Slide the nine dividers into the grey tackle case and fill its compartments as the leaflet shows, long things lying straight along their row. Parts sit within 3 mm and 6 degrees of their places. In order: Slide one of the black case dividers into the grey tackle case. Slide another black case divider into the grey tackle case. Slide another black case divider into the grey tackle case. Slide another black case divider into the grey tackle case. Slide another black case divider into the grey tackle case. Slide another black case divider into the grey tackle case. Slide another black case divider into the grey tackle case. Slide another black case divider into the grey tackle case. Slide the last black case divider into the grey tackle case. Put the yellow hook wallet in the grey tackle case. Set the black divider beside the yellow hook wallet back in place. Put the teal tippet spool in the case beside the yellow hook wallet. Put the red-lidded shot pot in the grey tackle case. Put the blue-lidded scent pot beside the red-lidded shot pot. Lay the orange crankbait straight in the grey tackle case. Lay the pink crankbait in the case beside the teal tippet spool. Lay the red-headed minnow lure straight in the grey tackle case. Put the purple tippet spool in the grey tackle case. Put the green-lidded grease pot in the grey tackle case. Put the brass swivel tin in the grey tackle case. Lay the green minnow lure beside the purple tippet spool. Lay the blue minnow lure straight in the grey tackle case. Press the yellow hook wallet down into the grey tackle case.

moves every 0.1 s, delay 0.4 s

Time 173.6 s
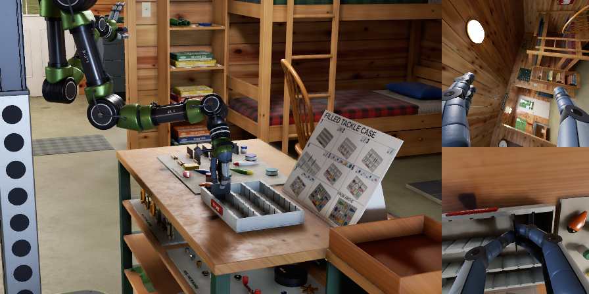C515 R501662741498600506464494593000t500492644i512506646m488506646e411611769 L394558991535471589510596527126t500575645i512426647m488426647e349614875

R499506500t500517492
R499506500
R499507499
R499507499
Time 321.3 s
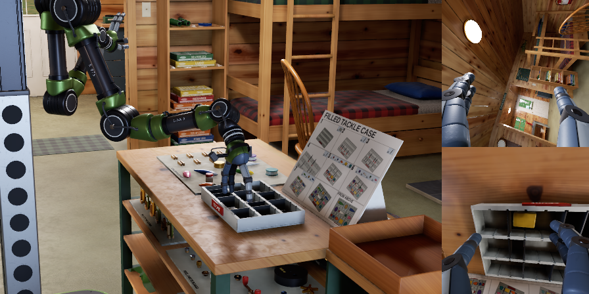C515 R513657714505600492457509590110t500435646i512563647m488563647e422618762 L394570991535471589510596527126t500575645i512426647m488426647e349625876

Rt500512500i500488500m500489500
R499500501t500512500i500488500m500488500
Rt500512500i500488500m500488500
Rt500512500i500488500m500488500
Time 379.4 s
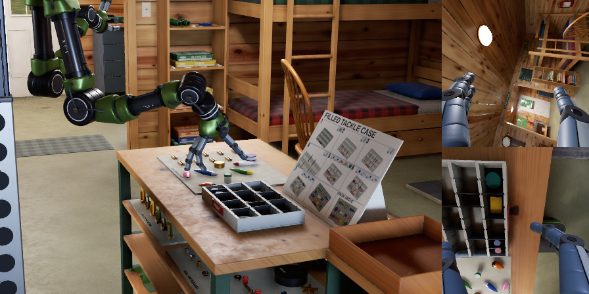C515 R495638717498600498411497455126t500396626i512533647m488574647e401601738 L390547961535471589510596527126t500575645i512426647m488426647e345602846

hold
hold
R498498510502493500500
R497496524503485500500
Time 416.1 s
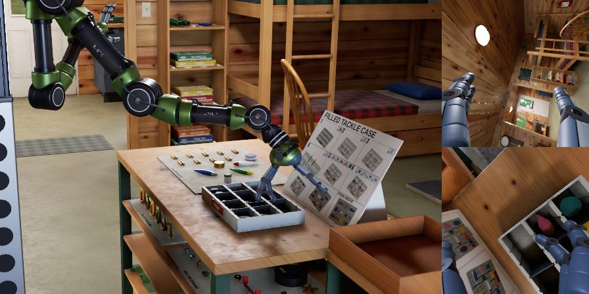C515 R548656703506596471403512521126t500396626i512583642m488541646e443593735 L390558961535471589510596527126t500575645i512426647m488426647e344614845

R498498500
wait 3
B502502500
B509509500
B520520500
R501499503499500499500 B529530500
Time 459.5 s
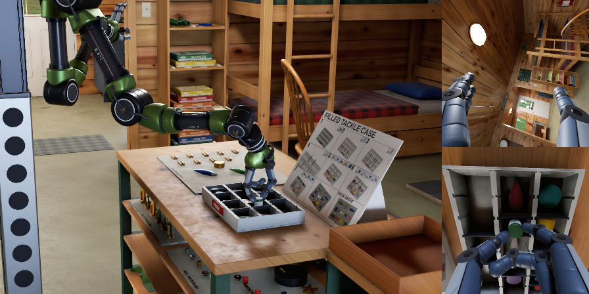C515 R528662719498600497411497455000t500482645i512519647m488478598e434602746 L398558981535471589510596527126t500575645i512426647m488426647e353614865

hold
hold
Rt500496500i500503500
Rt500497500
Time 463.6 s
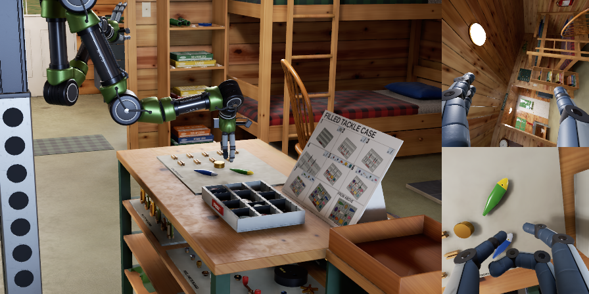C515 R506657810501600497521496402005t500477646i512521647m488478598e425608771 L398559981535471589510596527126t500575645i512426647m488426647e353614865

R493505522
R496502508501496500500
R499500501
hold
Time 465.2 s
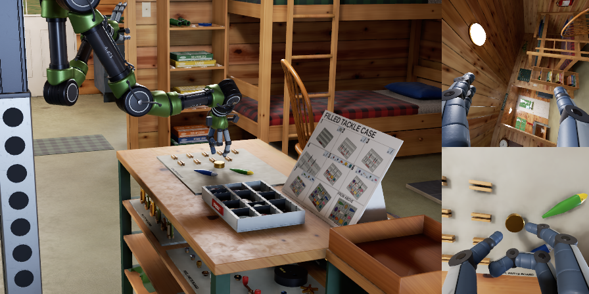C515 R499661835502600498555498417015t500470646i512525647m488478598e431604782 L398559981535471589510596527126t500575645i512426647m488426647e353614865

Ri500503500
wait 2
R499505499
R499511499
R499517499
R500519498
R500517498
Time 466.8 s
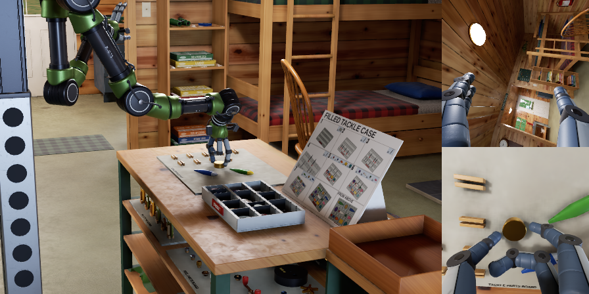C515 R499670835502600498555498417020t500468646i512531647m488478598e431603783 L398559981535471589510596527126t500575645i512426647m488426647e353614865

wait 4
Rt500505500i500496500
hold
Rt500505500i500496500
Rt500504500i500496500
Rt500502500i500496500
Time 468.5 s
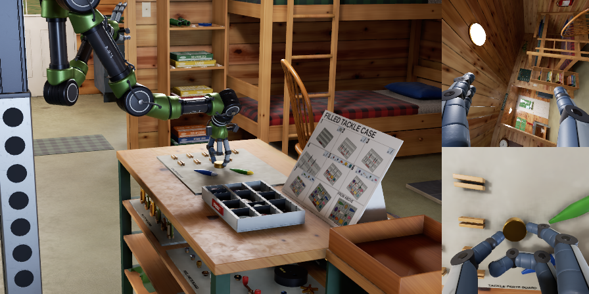C515 R499670835502600498555498417011t500474645i512526647m488478598e431603783 L398559981535471589510596527126t500575645i512426647m488426647e353614865

R499493498
R499488498
R500484499
R500479499
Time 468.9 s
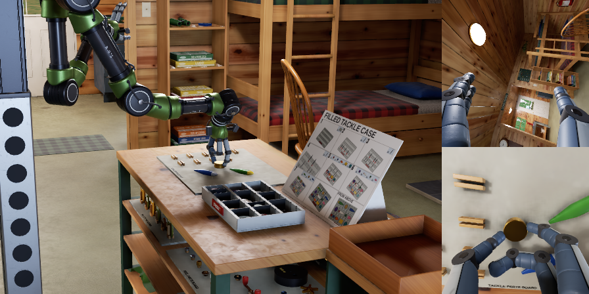C515 R499670835502600498555498417010t500475645i512526647m488478598e431603783 L398559981535471589510596527126t500575645i512426647m488426647e353614865

R500475498
R504476488500503500500
R509480476500507500500
R517485457500513500500
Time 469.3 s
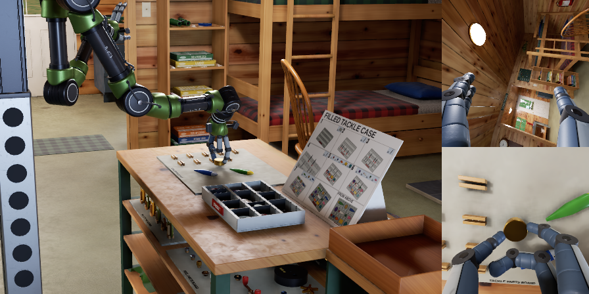C515 R499667835502600498555498417010t500475645i512526647m488478598e430604782 L398559981535471589510596527126t500575645i512426647m488426647e353614865

R523487443500518500500
R527488430500521500500
R529489424500523500500
R530491422500524500500
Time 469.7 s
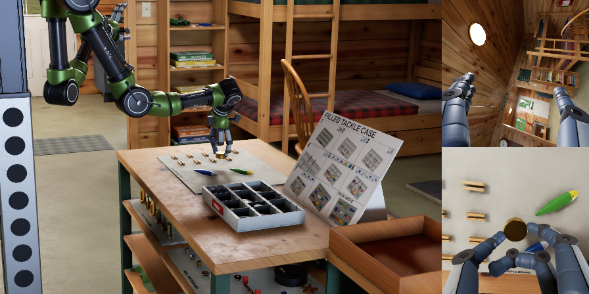C515 R500659831502600498552498415010t500475645i512526647m488478598e430604781 L398559981535471589510596527126t500575645i512426647m488426647e353614865

R531493422499524500500
R531495422499524500500
R531497421499524500500
R531499421499524500500
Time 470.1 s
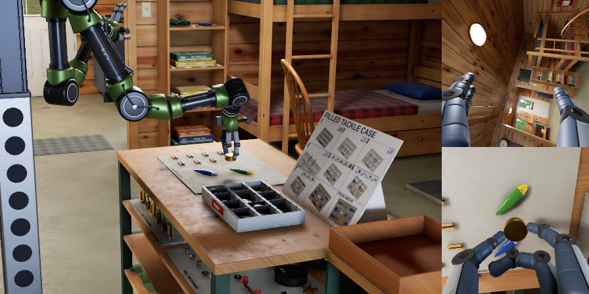C515 R508656812501600498534498406010t500475645i512526647m488478598e430605773 L398559981535471589510596527126t500575645i512426647m488426647e353614865

R531501421499524500500
R531503421499524499500
R530505421499524499500
R530507423499523499500
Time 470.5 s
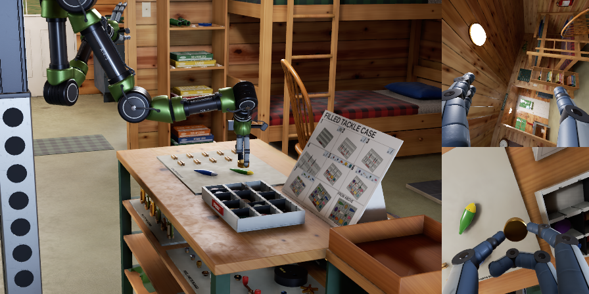C515 R520655784500600498504498400010t500475645i512527647m488478598e433604766 L398559981535471589510596527126t500575645i512426647m488426647e353614865

R528508428500522499500
R523509439500519499500
R518509452500515499500
R510507471
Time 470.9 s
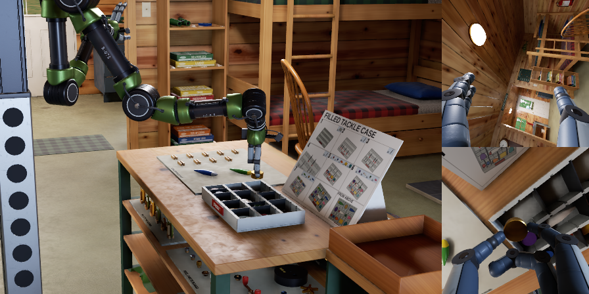C515 R530656759500600498478498403010t500475645i512526647m488478598e440601757 L398558981535471589510596527126t500575645i512426647m488426647e353614865

R505503486499504500500
hold
hold
hold
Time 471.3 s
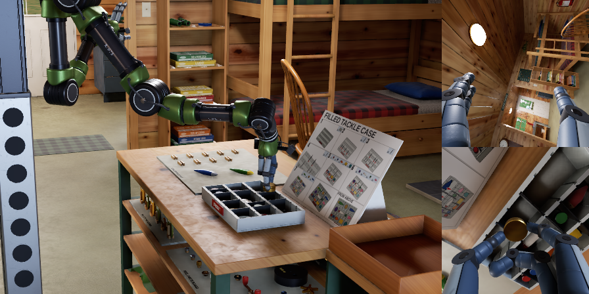C515 R537659741499600498459498409010t500475645i512527647m488478598e447595748 L398558981535471589510596527126t500575645i512426647m488426647e353614865

hold
hold
hold
R498499501
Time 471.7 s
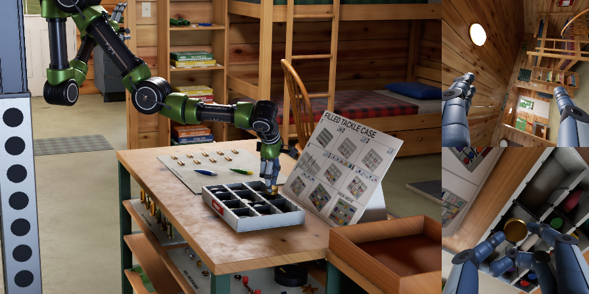C515 R538660737499600498456497410010t500475645i512527647m488478598e449593747 L398558981535471589510596527126t500575645i512426647m488426647e353614865

hold
hold
R499499501
hold
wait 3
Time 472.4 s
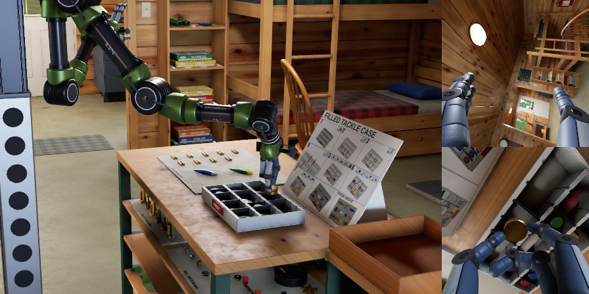C515 R538660737499600498456497410010t500475645i512527647m488478598e448594747 L398558981535471589510596527126t500575645i512426647m488426647e353614865

hold
R499502500500500499500
R499506500
R499512500500501499500
R499516500
R499516500
R499513500
R499508500
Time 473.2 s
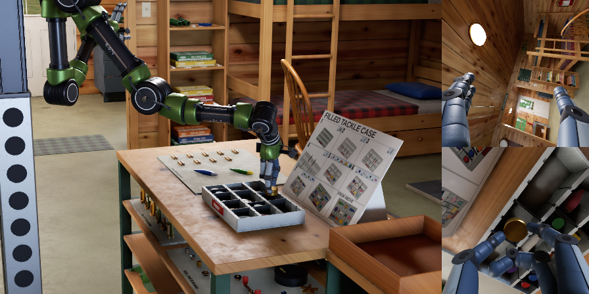C515 R538661738500600498456498410010t500475645i512527647m488478598e448594747 L398558981535471589510596527126t500575645i512426647m488426647e353614865

hold
hold
hold
hold
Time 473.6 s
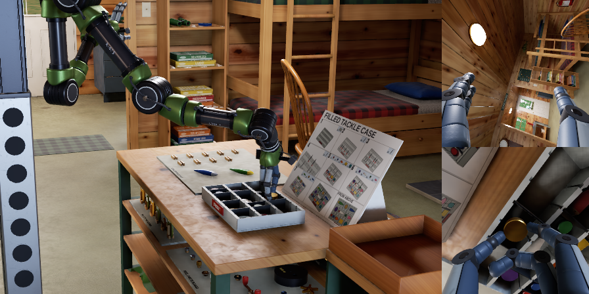C515 R538666738500600498456498410010t500475645i512527647m488478598e449593747 L398558981535471589510596527126t500575645i512426647m488426647e353614865

Rt500495500i500502499
hold
Ri500502499
Rt500498500
Rt500499500i500501500
Rt500501500i500499500
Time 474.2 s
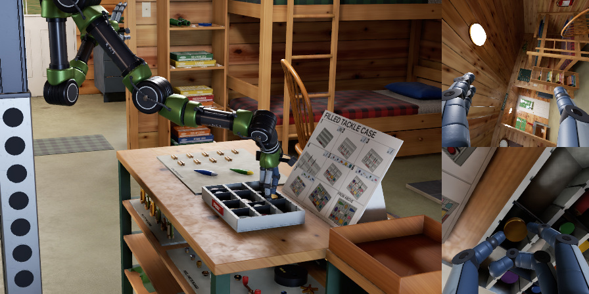C515 R538667737500600498455498411010t500475645i512527647m488478598e449593747 L398558981535471589510596527126t500575645i512426647m488426647e353614865

hold
hold
hold
R499495500
R499491500
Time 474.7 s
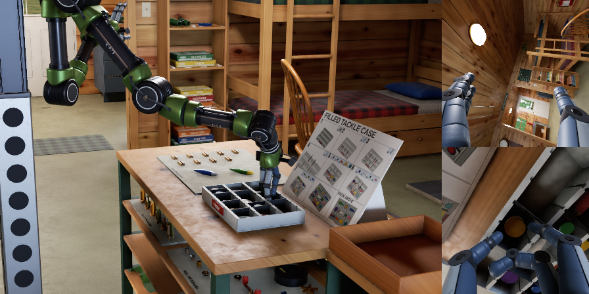C515 R538667737500600498455498411016t500471645i512528646m488478598e449593747 L398558981535471589510596527126t500575645i512426647m488426647e353614865

R499485500
R499482500
R498485500
hold
hold
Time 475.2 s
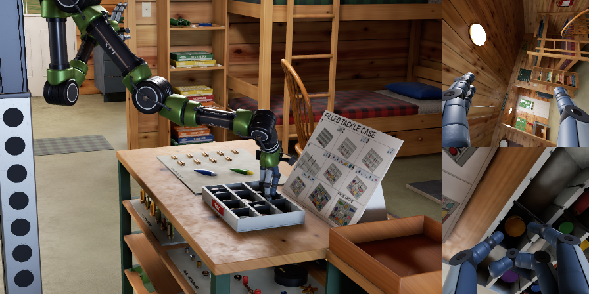C515 R538666737500600498456498410015t500471645i512528646m488478598e449593747 L398558981535471589510596527126t500575645i512426647m488426647e353614865

R499498500
hold
hold
Rt500481501i500508500m500504509
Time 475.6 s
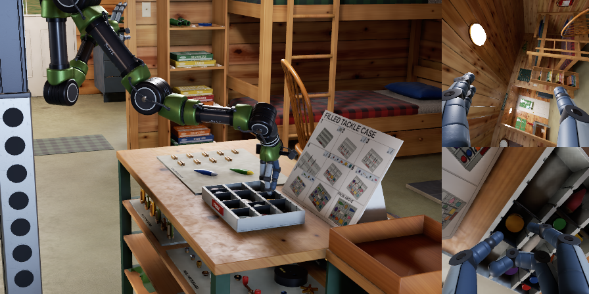C515 R538662737500600497455498410015t500471645i512528646m488478598e448594747 L398558981535471589510596527126t500575645i512426647m488426647e353614865

Rt500478501m500505510
Rt500478500i500507500m500506510
Rt500477498m500507510
Rt500477496m500507510
Rt500479495m500508509
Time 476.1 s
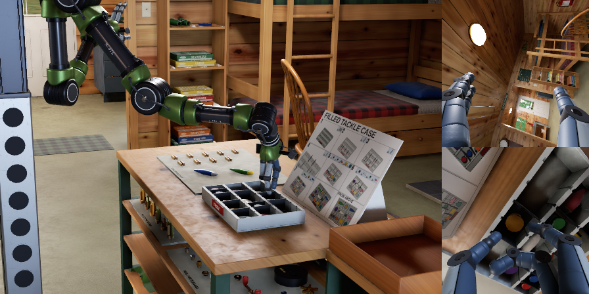C515 R538661737500600498455498411026t500463646i512531646m488480602e448594747 L398558981535471589510596527126t500575645i512426647m488426647e353614865

Rt500483495m500508509
Rt500488496m500509508
Rt500490497m500509508
Rt500492497m500510508
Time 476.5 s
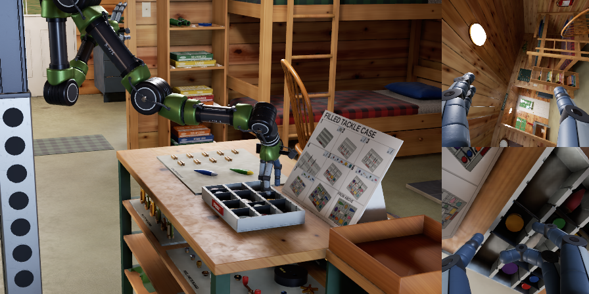C515 R538661737500600498455498410061t500434644i512535646m488488614e448594747 L398558981535471589510596527126t500575645i512426647m488426647e353614865

Rt500493497m500511507
Rt500493497m500511507
Rt500494497m500512506
Rt500494498m500512506
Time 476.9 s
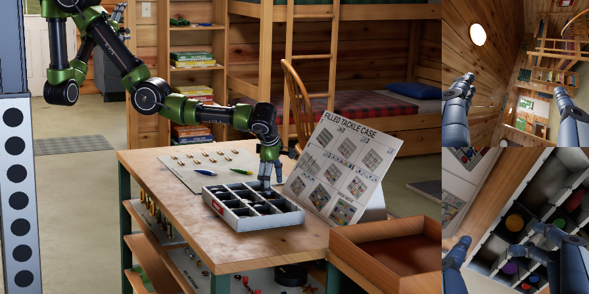C515 R538661737500600498455498410082t500418639i512536646m488498624e448594747 L398558981535471589510596527126t500575645i512426647m488426647e353614865

R497497503500495500500t500494497m500512505
R493493507501487501500t500494496m500513504
R488489513502474501500t500492494m500513504
R483487520503461502500m500513503
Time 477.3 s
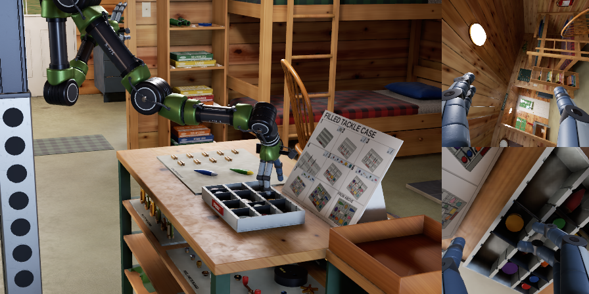C515 R538661737500600498455498410097t500410636i512536646m488511633e448594747 L398558981535471589510596527126t500575645i512426647m488426647e353614865

R479486525503450503500t500495496m500510503
R477486530503443504500t500496496m500508502
R477487530499445498500m500505502
R478490529494452487500m500505502
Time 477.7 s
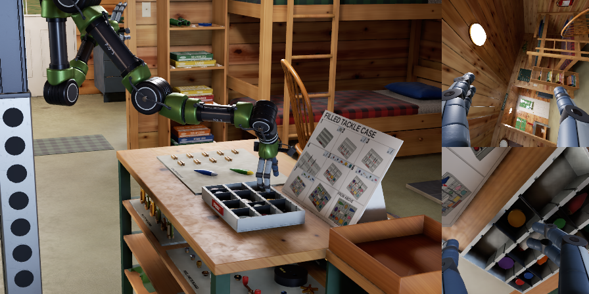C515 R536660740500600498471498404113t500401631i512536646m488526638e448594747 L398558981535471589510596527126t500575645i512426647m488426647e353614865

R478492528490459476500t500499500m500504502
R478492529487459471500m500504502
R478492531483454470500m500504502
R480493534479447474500m500504502
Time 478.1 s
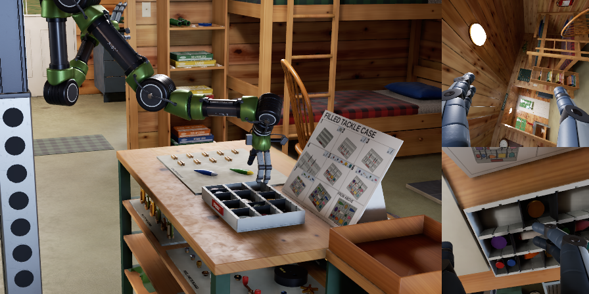C515 R530656749500600499530499405122t500397626i512536646m488536641e451592750 L398558981535471589510596527126t500575645i512426647m488426647e353614865

R483495536474442479500m500504502
R486496537471438486500m500504502
R489498538467435493500m500504502
R492499539466434500500m500505501
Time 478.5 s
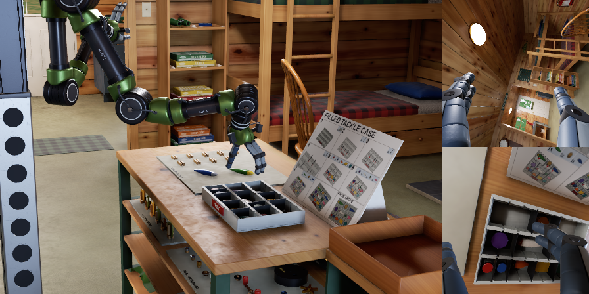C515 R524653758533594492566471431125t500396626i512536646m488541644e434604758 L398558981535471589510596527126t500575645i512426647m488426647e353614865

R494500540464434506500m500505501
R497500541464436513500m500505501
R500502542465440519500m500505501
R502503542467445525500m500505501
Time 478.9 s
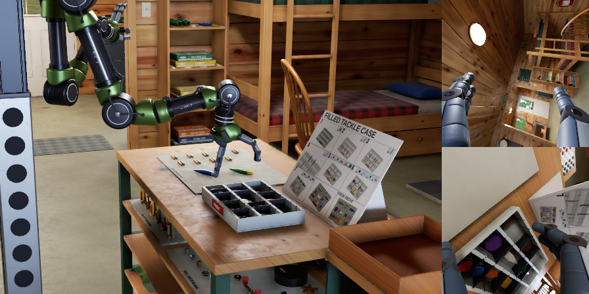C515 R520652770553584494585447500126t500396626i512536646m488546646e421609765 L398559981535471589510596527126t500575645i512426647m488426647e353614865

R504504543469451529500m500505501
R505505543472454527500m500505501
R505506542477455522500m500505500
R504507536484459514500m500505500
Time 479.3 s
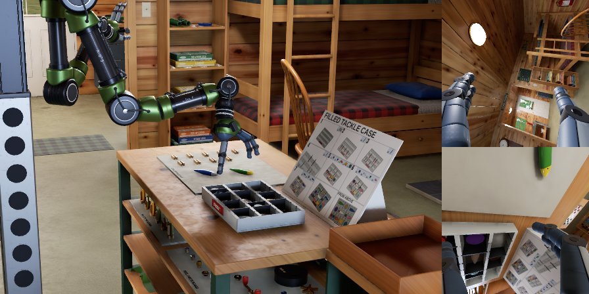C515 R520653783544590495563473572126t500396626i512536646m488553647e423608772 L398558981535471589510596527126t500575645i512426647m488426647e353614865

R503508529491464507500m500506500
R501507518496475502500m500505500
R500505509m500505500
R500501503500494499500m500505499
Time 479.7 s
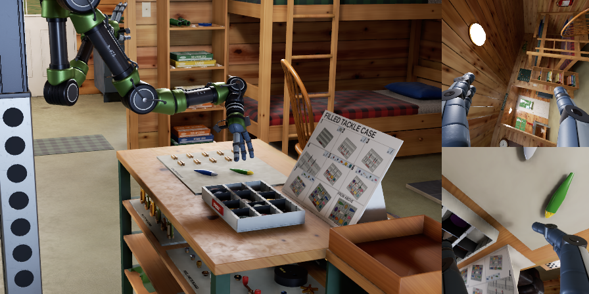C515 R521655797522596484519512597126t500396626i512536646m488559648e434602783 L398559981535471589510596527126t500575645i512426647m488426647e353614865

Rm500505499
Rm500505499
Rm500505499
Rm500504499
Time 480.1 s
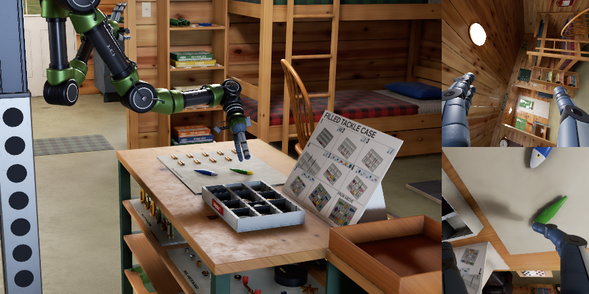C515 R522657803523596484492518598126t500396626i512536646m488566648e433601786 L398558981535471589511596527126t500575645i512426647m488426647e353614865

hold
R499500498
Rm500501500
hold
hold
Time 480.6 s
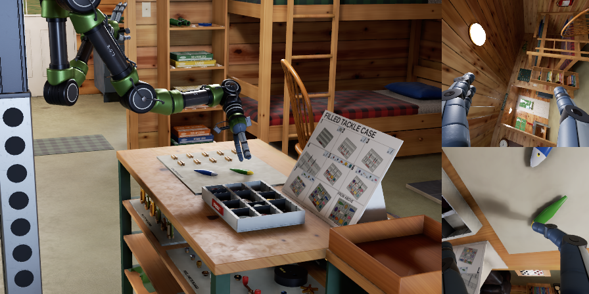C515 R522657803523596485491518598126t500396626i512536646m488573647e432602786 L398559981535471589510596527126t500575645i512426647m488426647e353614865

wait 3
R499508499
R499516499501501500500
R499523499
R500524499
R500521499
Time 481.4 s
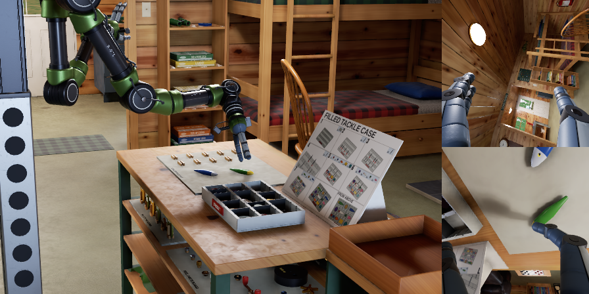C515 R522657803523596485491518598126t500396626i512536646m488574647e432602786 L398559981535471589510596527126t500575645i512426647m488426647e353614865

R500517499
R499511499
R498508498
R498504497
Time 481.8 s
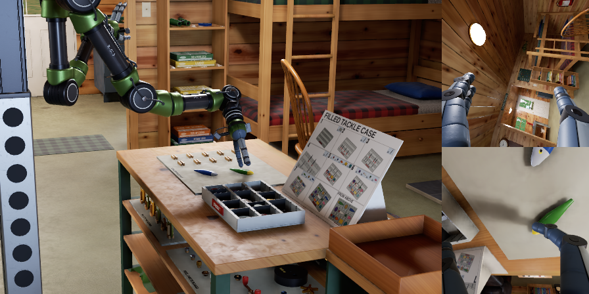C515 R522663803523596485492517598126t500396626i512536646m488574647e433601786 L398559981535471589510596527126t500575645i512426647m488426647e353614865

R497502496
R498501497
hold
hold
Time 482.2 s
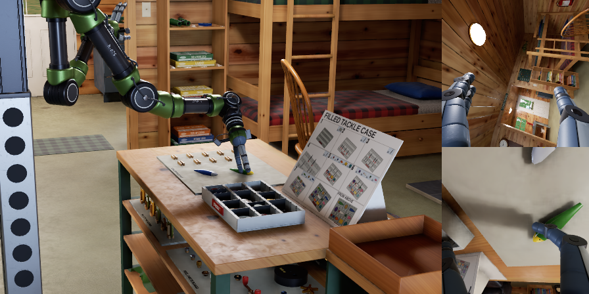C515 R522668803523596485492517598126t500396626i512536646m488574647e434601786 L398559981535471589510596527126t500575645i512426647m488426647e353614865

hold
Ri500508500
hold
Ri500508500
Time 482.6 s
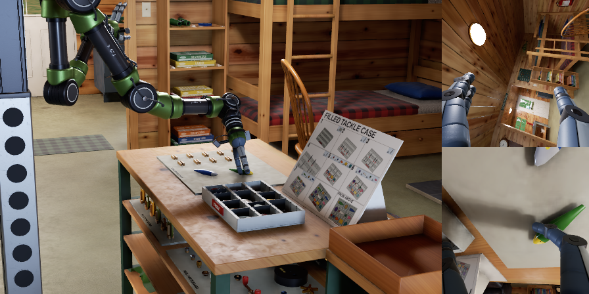C515 R522669802523596485492517598126t500396626i512536646m488574647e433601786 L398559981535471589510596527126t500575645i512426647m488426647e353614865

Ri500508500
Ri500507500
Ri500508500
Ri500508500m500498501
Rm500496502
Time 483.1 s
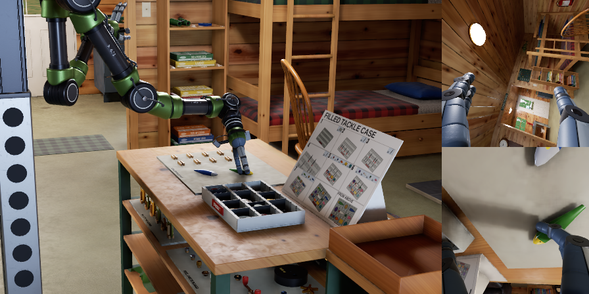C515 R522669802523596485492517598126t500396626i512542646m488574647e433601786 L398559981535471589510596527126t500575645i512426647m488426647e353614865

Ri500508499m500494502
hold
hold
R499496499
